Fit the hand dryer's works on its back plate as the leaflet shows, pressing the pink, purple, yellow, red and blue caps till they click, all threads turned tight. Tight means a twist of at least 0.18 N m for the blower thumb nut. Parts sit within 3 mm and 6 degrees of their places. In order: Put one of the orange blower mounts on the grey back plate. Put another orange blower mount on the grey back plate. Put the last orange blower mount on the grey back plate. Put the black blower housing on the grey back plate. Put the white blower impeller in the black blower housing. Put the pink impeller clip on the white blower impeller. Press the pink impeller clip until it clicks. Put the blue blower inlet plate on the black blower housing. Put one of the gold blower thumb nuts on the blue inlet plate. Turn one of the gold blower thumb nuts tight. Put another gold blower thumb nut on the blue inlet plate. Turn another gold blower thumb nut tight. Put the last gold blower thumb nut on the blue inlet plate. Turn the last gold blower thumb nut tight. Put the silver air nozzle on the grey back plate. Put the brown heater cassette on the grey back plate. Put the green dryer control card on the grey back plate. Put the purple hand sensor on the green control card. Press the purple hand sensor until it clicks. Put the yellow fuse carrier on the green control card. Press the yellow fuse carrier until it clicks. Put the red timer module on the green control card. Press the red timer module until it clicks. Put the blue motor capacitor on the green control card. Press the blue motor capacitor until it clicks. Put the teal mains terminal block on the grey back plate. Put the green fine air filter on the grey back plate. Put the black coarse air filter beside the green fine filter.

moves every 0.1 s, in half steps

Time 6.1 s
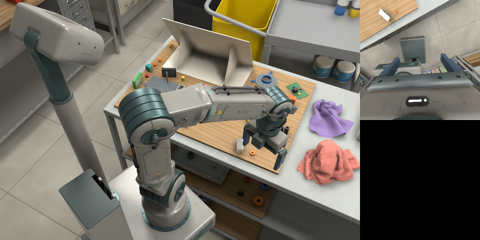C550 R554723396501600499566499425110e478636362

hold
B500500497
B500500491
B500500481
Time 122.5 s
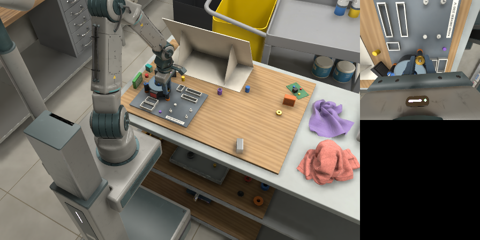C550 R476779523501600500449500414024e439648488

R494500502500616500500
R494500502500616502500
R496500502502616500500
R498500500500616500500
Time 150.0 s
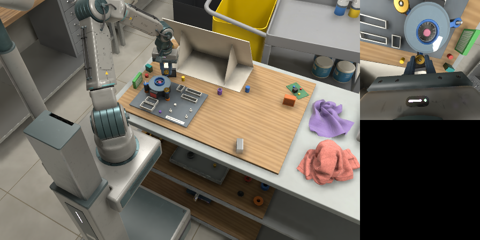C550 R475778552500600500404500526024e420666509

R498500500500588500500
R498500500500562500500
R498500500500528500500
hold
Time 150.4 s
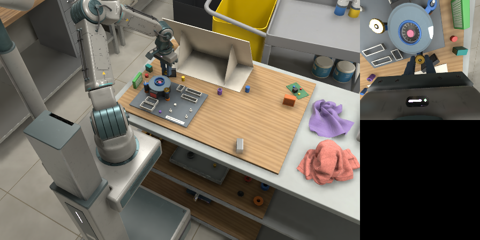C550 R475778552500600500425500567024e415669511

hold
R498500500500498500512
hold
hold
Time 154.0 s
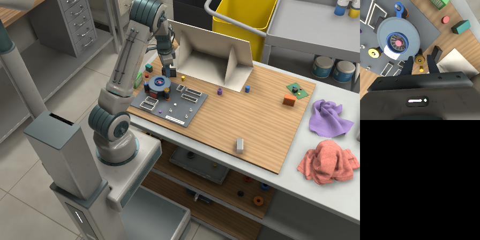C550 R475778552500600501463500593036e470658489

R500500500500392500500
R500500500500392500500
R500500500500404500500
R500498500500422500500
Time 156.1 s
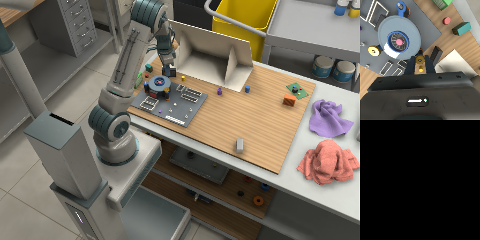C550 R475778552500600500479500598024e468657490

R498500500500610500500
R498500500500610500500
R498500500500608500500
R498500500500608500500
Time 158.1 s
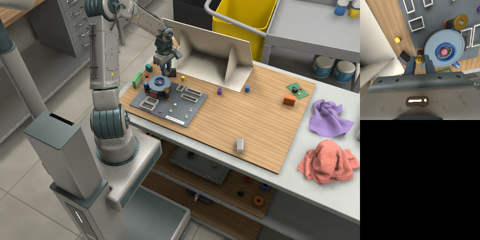C550 R475778552500600500429500430024e430660505

R498500500500610500500
R498500500500610500500
R498500500500608500500
R498500500500608500500
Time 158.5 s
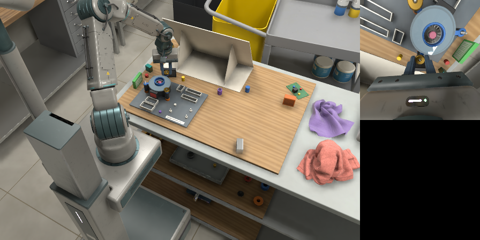C550 R475779552500600500400500505024e422664508

R498500500500602500500e459528519
R498500500500590500500
R498500500500562500500
R498500500500528500500
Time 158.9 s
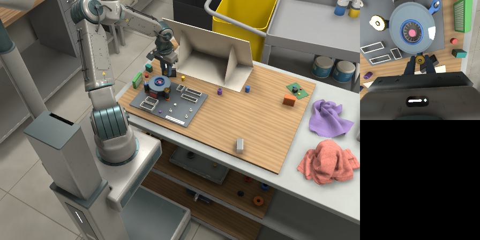C550 R475779552500600500424500565024e415669511

hold
hold
R498500500500498500512
hold
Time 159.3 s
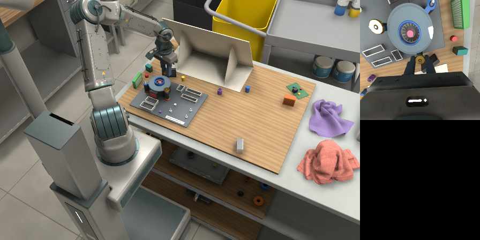C550 R475779552500600500426500567029e415669512

hold
hold
R502500498500494500500
R500500498500468500500
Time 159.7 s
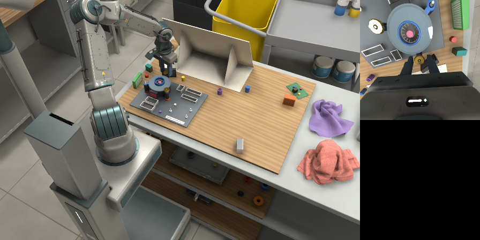C550 R475779552500600500425500566036e415669511

R500500500498438500500
R502500500498414500500
R502500500500398500500
R500500500502392500500
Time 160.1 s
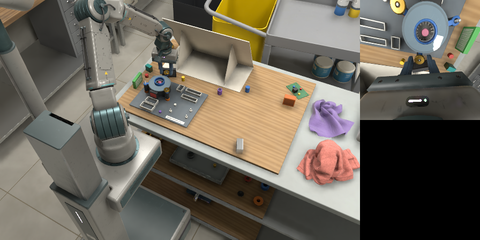C550 R475779552500600499401500511036e421665509

R500500498500390500500
R500500500500390500500
R500498500500390500500
R500498498500390500500
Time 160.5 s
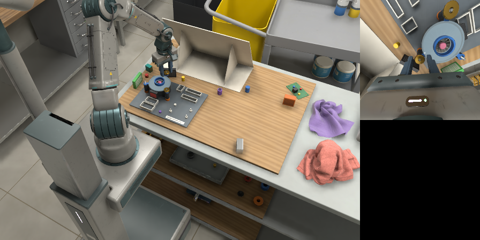C550 R475779552500600500425500433036e429660505

R500500500500392500500
R500500500500392500500
R500500500500390500500
R500500500500390500500
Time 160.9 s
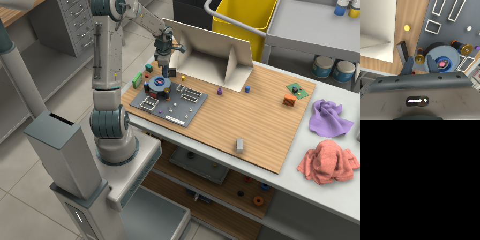C550 R475779552500600500499500400036e438657501

R502500500498390500500
R500500500498392500500
R500498500500392500500
R500498498500390500500e530496487
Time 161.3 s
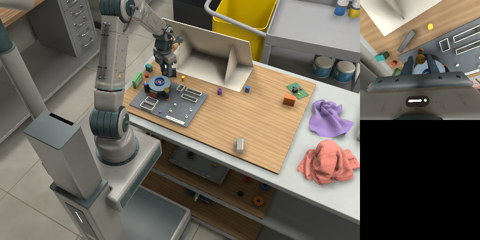C550 R475779552500600500566500425036e445656498

R500500498500390500500
R500500500500392500500
R502500500500392500500
R500500500500390500500
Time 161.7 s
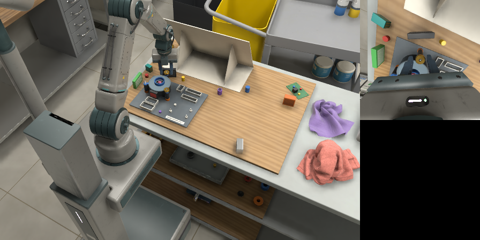C550 R475778552500600501600500508036e452655495

R500500500500390500500
R500500500500390500500
R500500500500390500500
R500500500500392500500
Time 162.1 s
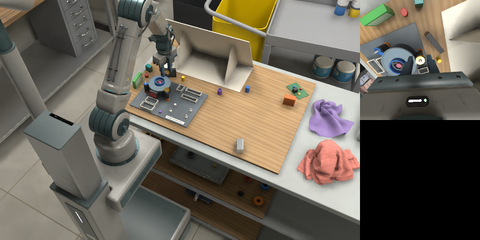C550 R475778552500600501560499580036e460656492

R500500500500392500500
R500500500500390500500
R500500500500390500500e528506489
R500500500500392500500
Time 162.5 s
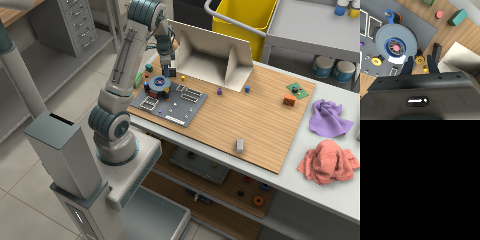C550 R475778552500600501482499598036e468657490

R500500500500392500500
R502500498500390500500
R500500500500392500500
R498500500500404500500
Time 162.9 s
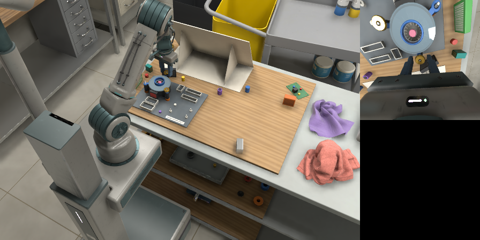C550 R475778552500600500415500553036e475660487

R500500500500422500500
R502500498500456500500
R500500500500486500500
hold
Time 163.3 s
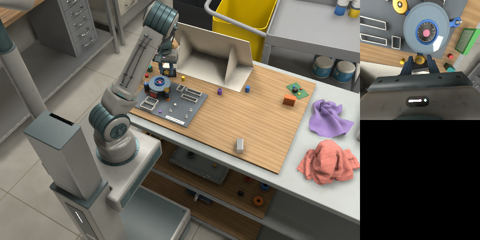C550 R475778552500600501402500519036e479661486

hold
hold
R500500500500500500474
hold
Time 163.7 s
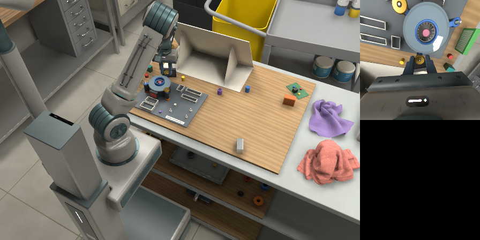C550 R475778552500600501402500519028e479661486

hold
hold
R500500500500506500500
R500500500500534500500
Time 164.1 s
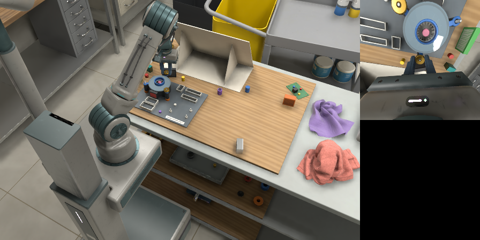C550 R475778552500600501403500524024e479661486

R500500500500566500500
R500500500500590500500
R498500500500604500500
R498500500500608500500
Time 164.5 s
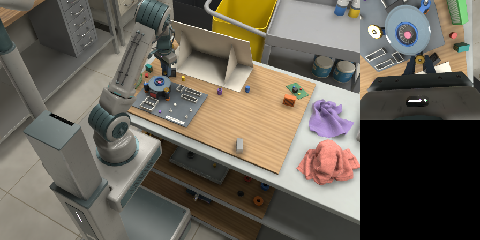C550 R475778552500600500441500581024e473659488

R498500500500608500500
R498500500500608500500
R498500500500610500500
R498500500500610500500
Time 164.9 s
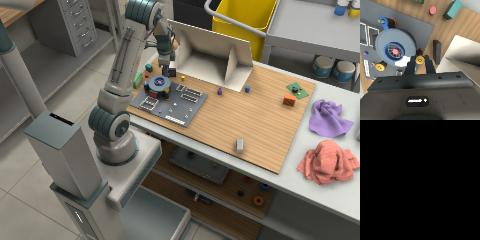C550 R475778552500600500509500600024e465657491

R498500500500610500500
R498500500500608500500
R498500500500608500500
R498500500500610500500
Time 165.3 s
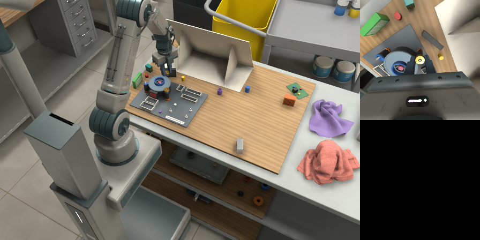C550 R475778552500600500586500552024e458656493

R498500500500610500500
R498500500500608500500
R498500500500608500500e458500517
R498500500500610500500
